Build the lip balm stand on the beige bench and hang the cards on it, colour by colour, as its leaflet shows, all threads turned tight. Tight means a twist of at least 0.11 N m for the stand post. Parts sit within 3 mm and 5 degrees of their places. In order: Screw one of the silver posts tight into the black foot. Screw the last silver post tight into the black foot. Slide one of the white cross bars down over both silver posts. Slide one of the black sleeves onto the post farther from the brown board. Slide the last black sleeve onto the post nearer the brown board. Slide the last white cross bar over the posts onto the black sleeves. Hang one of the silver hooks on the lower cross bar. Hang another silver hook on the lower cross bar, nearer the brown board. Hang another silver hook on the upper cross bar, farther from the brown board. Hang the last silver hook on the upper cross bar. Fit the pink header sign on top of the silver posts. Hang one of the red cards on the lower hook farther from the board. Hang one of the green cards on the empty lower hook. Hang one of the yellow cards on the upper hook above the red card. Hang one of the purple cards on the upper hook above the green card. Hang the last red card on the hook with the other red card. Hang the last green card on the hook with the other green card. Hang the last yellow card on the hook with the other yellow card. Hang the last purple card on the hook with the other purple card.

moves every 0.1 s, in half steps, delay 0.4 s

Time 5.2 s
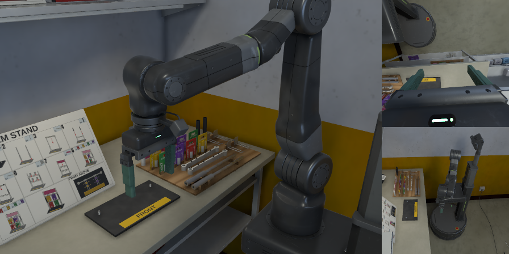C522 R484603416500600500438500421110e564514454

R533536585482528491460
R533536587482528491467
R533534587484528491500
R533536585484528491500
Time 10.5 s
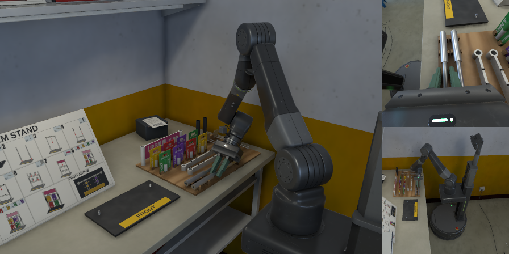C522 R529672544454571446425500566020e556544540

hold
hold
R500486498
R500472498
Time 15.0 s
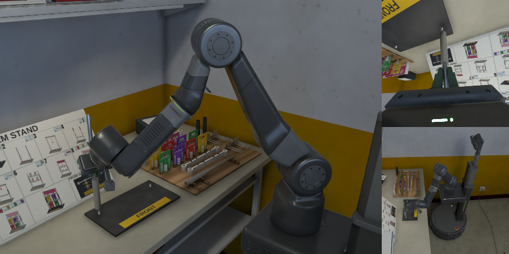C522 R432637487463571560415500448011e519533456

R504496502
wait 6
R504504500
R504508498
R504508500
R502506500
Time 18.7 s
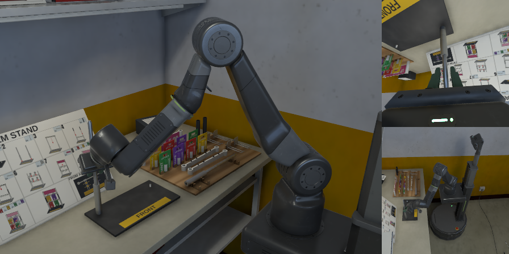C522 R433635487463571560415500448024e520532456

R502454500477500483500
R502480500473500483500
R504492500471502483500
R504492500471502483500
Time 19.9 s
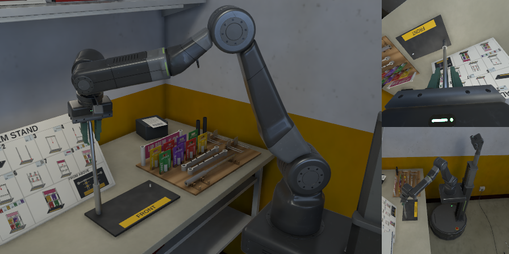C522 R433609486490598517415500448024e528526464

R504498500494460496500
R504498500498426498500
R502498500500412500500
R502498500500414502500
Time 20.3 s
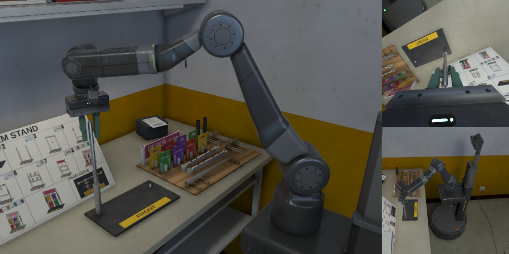C522 R433608486499600501415500447024e523530468

R504498500500446500500
R504498502500482500500
hold
hold
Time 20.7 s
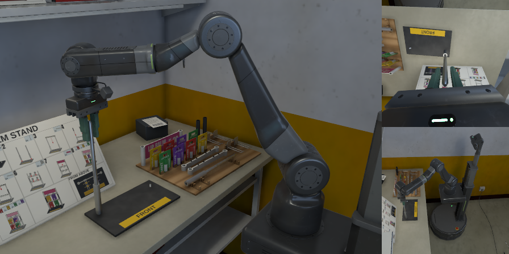C522 R433608485500600500455500411024e522530468

hold
hold
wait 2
R502498500500500500476
hold
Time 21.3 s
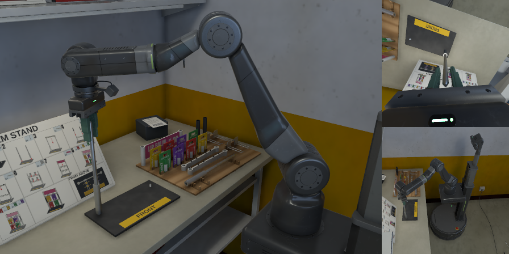C522 R433608486500600500469500405024e522530468

hold
hold
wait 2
R504496500500506500500
R504496500500542500500
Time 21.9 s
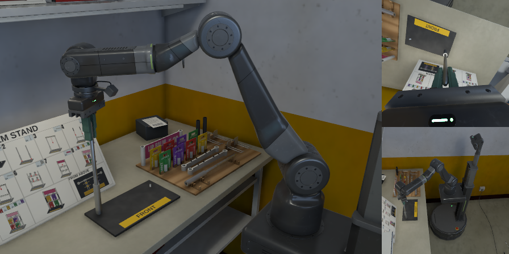C522 R433608486500600500469500405012e522530468

R504496500500580500500
R504496500500596500500
R504496498500598500500
R504496498500598500500
R504496498500600500500
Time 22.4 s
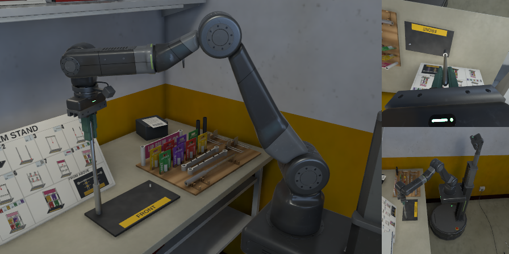C522 R433608486500600500449500414012e522530468

R502496498500600500500
R502496498500598500500
R502496498500598500500
R502496498500600500500
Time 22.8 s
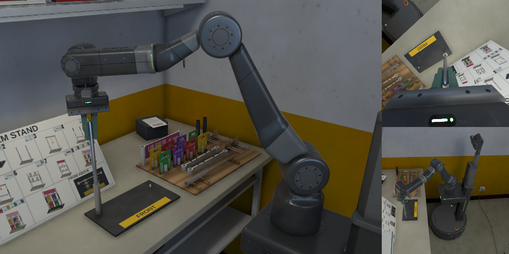C522 R433608486500600500404500472011e522530468

R500496498500600500500
R500496498500598500500
R500496498500598500500
R500496498500592500500
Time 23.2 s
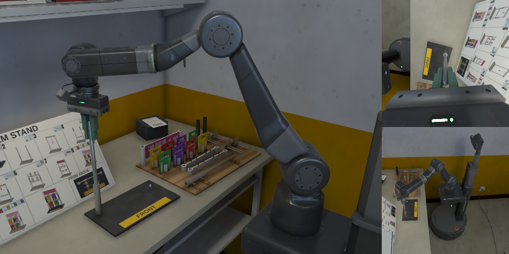C522 R434608486500600500411500546011e523530468

R500496500500558500500
hold
hold
hold
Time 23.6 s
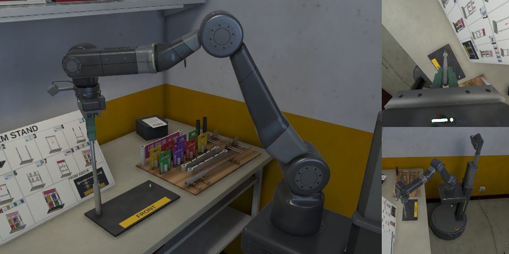C522 R434608486500600500467500594011e523530468

R498496500500500500510
R498496500500500500508
hold
hold
hold
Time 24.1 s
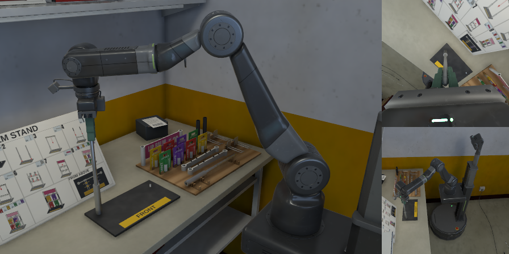C522 R434608486500600500483500599011e523530468

hold
R506498500500476500500
R504498500500434500500
R504498500500406500500
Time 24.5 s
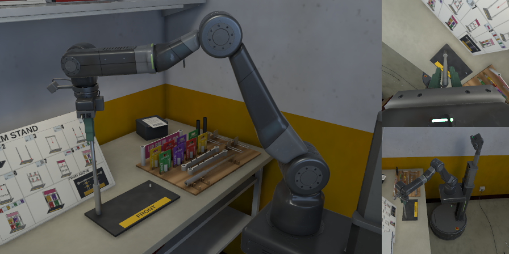C522 R433608486500600500483500599019e523530468

R504498500500398500500
R504496500500396500500
R504496500500396500500
R504498500500398500500
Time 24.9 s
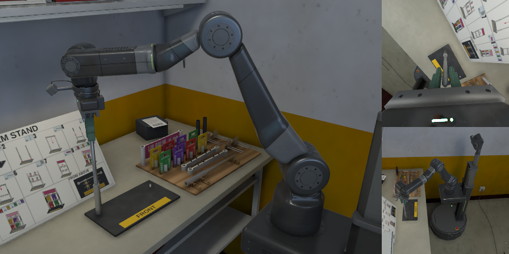C522 R433608486500600500452500588020e522530468

R502498500500398500500
R502498500500396500500
R504498500500396500500
R504498500500398500500
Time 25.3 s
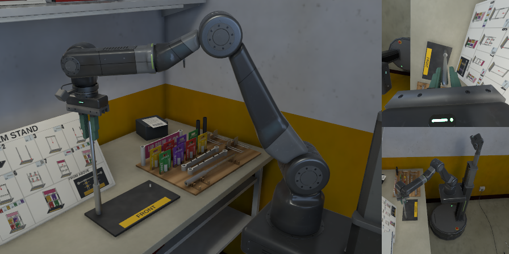C522 R433608486500600500404500528020e523530468

R504498500500398500500
R504498502500398500500
R504498502500398500500
R504498500500396500500
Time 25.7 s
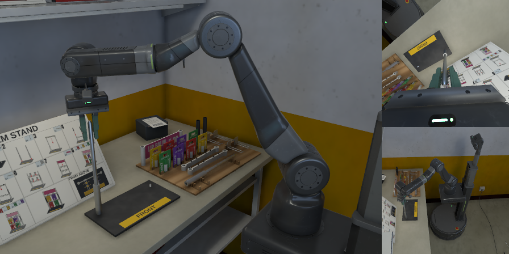C522 R433608485500600500413500451020e522530468

R504498500500396500500
R502498500500398500500
R502496500500398500500
R504498500500398500500
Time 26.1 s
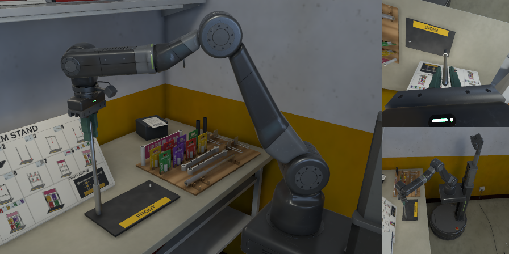C522 R433608486500600500472500404020e522530468

R504498500500396500500
R504498500500396500500
R504498500500398500500
R504498500500398500500
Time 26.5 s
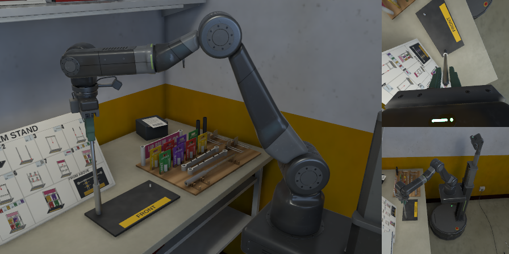C522 R433608486500600500549500413020e522530468

R504496500500398500500
R504498500500396500500
R504498500500396502500
R502498502498398502500
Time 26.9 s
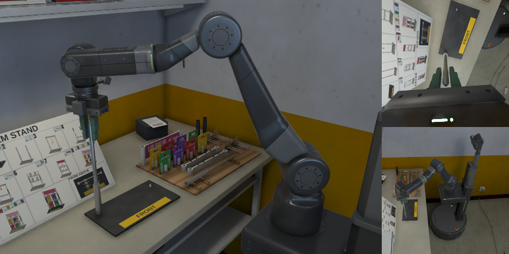C522 R433608485500600500596500473020e522530468

R504496502500398500500
R502498500500398500500
R504498498500396500500
R504498500500420500500
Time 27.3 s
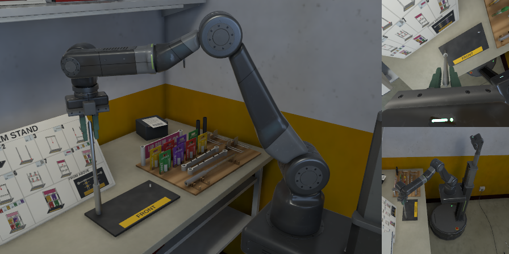C522 R433608485500600500587500549020e523530468

R504498502500462500500
hold
hold
R504498500500502502480
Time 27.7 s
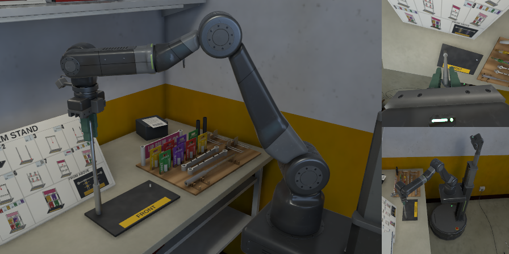C522 R433608485500600500529500596020e522530468

hold
R502498500500500500500
R502498500
hold
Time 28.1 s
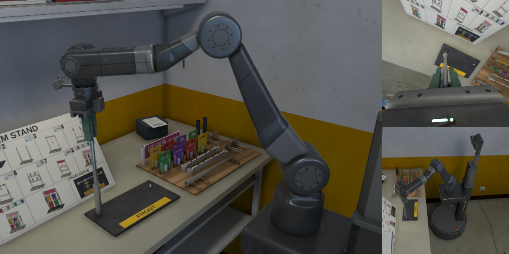C522 R433608486500600500520500598019e522530468

hold
R502498500500508500500
R502500500500524500500
R502500500500550500500
R502500500500582500500
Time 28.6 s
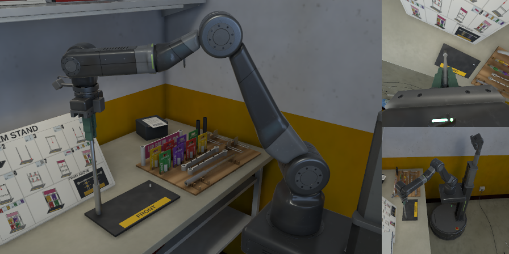C522 R433608486500600500520500598011e523530468

R502500500500600500500
R502500500500606500500
R502500500500608500500
R502500500500608500500
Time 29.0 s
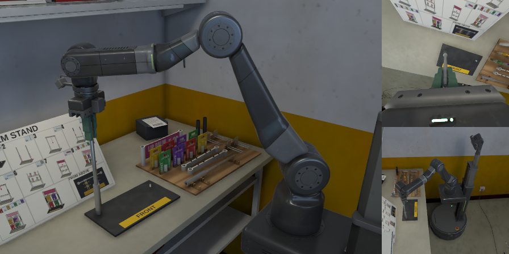C522 R433608486500600500539500592011e522530468

R502500500500608500500
R502500500500608500500
R502500500500608500500
R502500500500610500500
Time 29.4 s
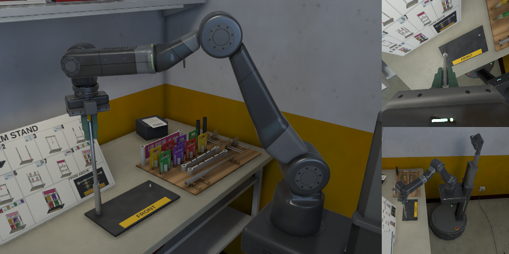C522 R433608486500600500593500537011e522530468

R502500500500610500500
R502500500500608500500
R502500500500608500500
R502500500500608500500
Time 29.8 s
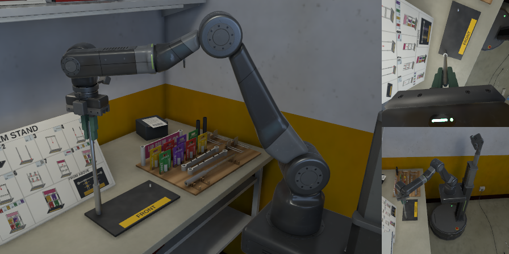C522 R433608486500600500591500458011e522530468

R502500500500608500500
R502498500500608500500
R502498500500608500500
R502498500500608500500
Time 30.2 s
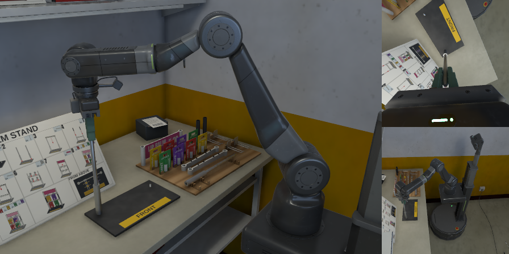C522 R433608486500600500530500405011e522530468

R502498500500608500500
R502498500500606500500
R502498500500606500500
R502498500500608500500
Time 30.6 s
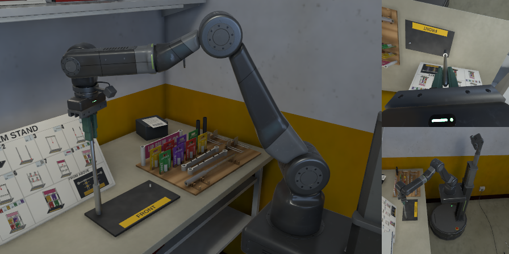C522 R433608486500600500450500413011e522530468

R502498500500608500500
R502498500500608500500
R502498500500608500500
R502498500500608500500
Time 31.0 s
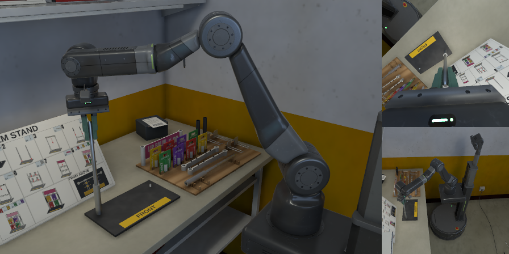C522 R433608485500600500403500477011e522530468

R502498500500606500500
R502498500500606500500
R502498500500584500500
R502498500500540500500
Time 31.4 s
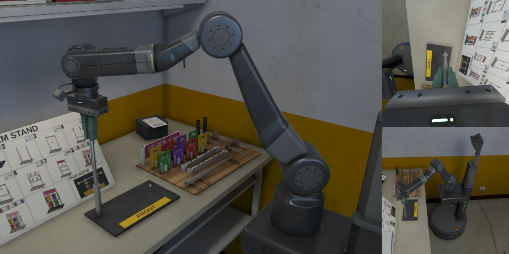C522 R433608486500600500417500556011e522530468

hold
hold
R502498500500500500510
R502498500500500500509
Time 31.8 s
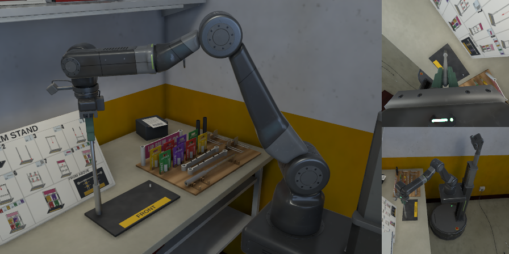C522 R433608486500600500477500597011e522530468

hold
hold
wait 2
R504498500500492500500
R504498500500456500500
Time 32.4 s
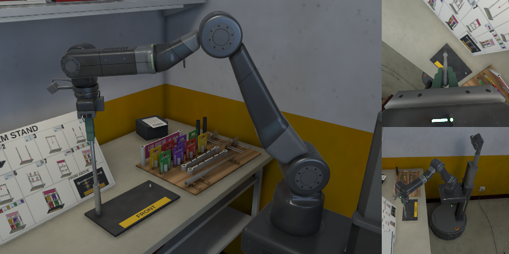C522 R433608486500600500482500598017e522530468

R504498502500416500500
R504496502500400500500
R504496500500398500500
R504498500500398500500
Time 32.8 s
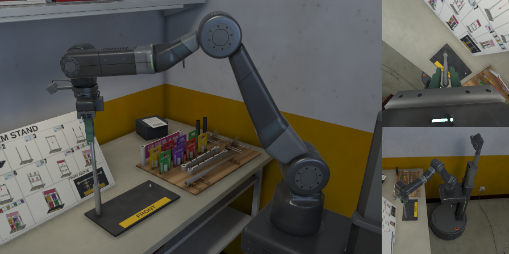C522 R433608485500600500479500598020e522530468

R504498500500398500500
R504498500498398500500
R504498500498396500500
R504498500500396500500
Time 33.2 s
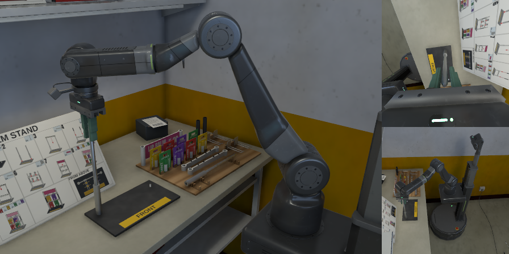C522 R433608486500600500421500562020e522530468

R504498500500398500500
R504498500500398500500
R502498502500398502500
R502498500500398502500
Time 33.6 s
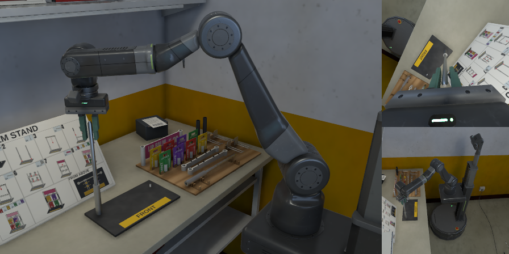C522 R433608486500600500401500488020e522530468

R504498500500398500500
R504498500500396500500
R502498500500396500500
R504498500500398500500
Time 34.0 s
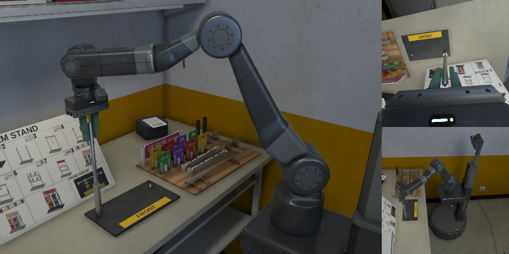C522 R433608486500600500438500421020e522530468

R504498500500398500500
R504496502500398500500
R504496502500398500500
R504498500500398500500
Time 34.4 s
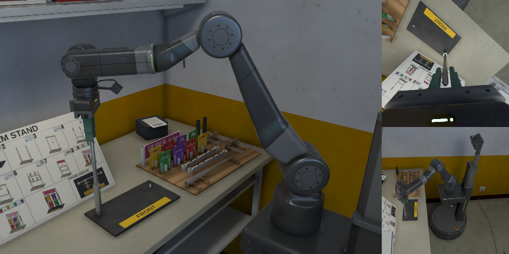C522 R433608486500600500513500401020e522530468

R504498500500398502500
R504498500500396502500
R504498500500396500500
R502498500500398500500
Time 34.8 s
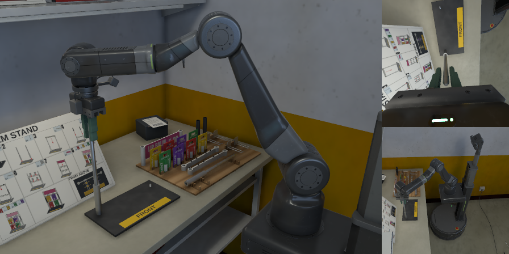C522 R433608486500600500579500438020e522530468

R502498500500398500500
R504498500500398502500
R504498500500398502500
R504498500500398500500
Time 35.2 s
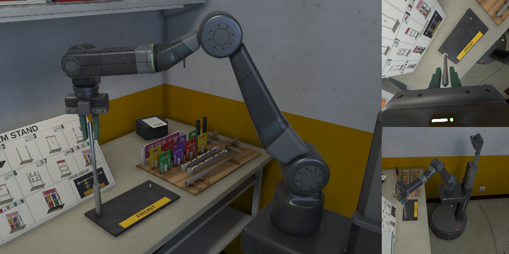C522 R433608486500600500599500513020e522530468

R502498500500404500500
R502498500500440500500
hold
hold
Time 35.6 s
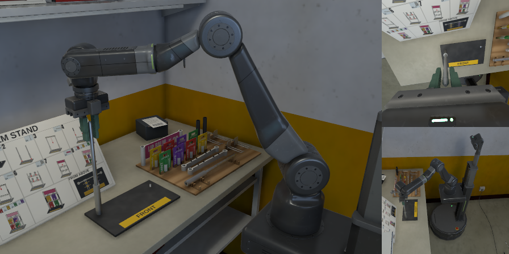C522 R433608486500600500561500579020e523530468

R504498500500500500480
hold
hold
hold
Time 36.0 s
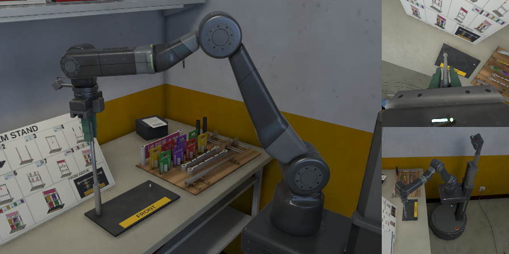C522 R433608485500600500520500598020e522530468

hold
hold
R502498500500502502500
R502498500500516502500
R502500500500534500500
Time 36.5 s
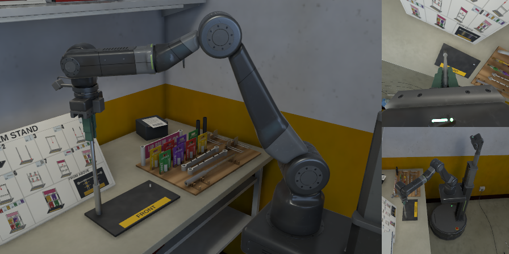C522 R433608486500600500520500598012e522530468

R504500500500566500500
R504500500500594500500
R502500500500604500500
R502500500500606500500
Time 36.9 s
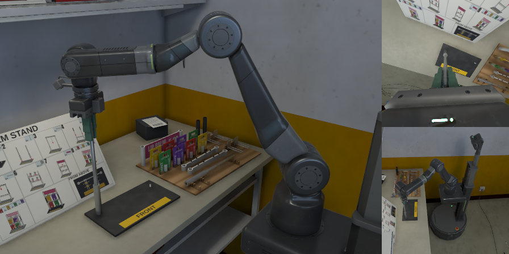C522 R433608486500600500528500596012e522530468

R502500500500608500500
R502500500500608500500
R502500498500608500500
R502500498500608500500
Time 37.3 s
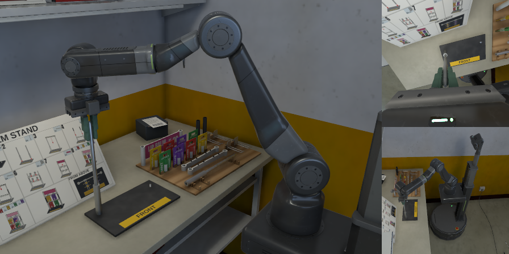C522 R433608486500600500583500555012e522530468

R502500500500608500500
R502500500500606500500
R502500500500606500500
R500498500500608500500
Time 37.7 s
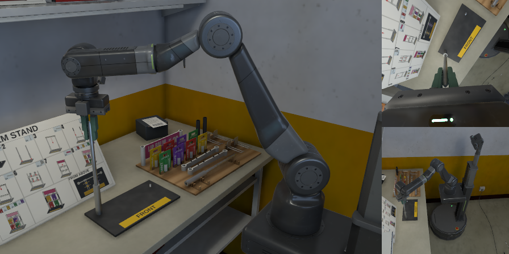C522 R433608486500600500597500476012e522530468

R500498500500608500500
R500498500500608500500
R500498500500608500500
R500498500500608500500
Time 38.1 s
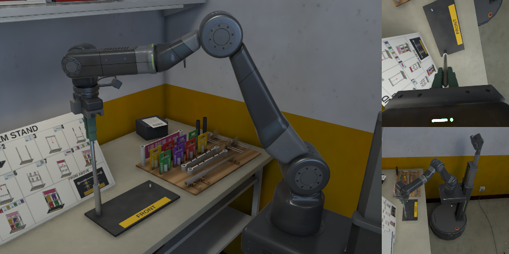C522 R433608486500600500549500413012e523530468

R500498500500606500500
R500498500500606500500
R500498502500608500500
R500498502500608500500
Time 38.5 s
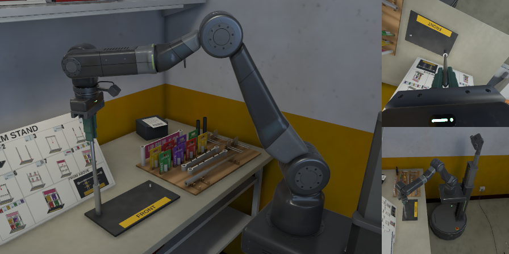C522 R434608486500600500469500405012e523530468

R502498502500608500500
R502498502500608500500
R502498502500608500500
R502498502500606500500
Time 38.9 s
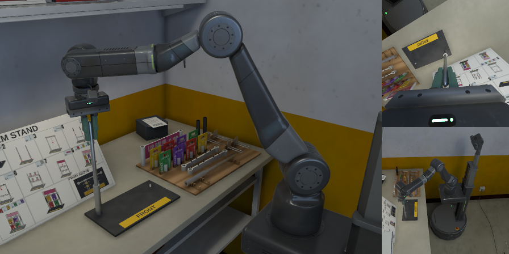C522 R433609485500600500409500458012e523530468

R502498502500606500500
R502498502500608500500
R502498502500608500500
R504498500500600500500
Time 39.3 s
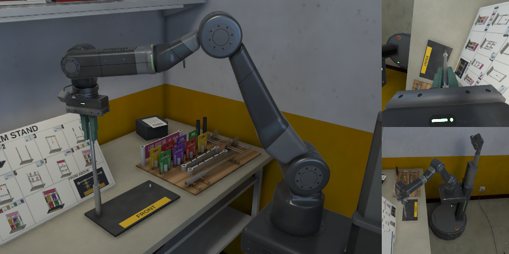C522 R433609485500600500407500538012e522530468

R504498500500562500500
R504498500500522500500
hold
hold
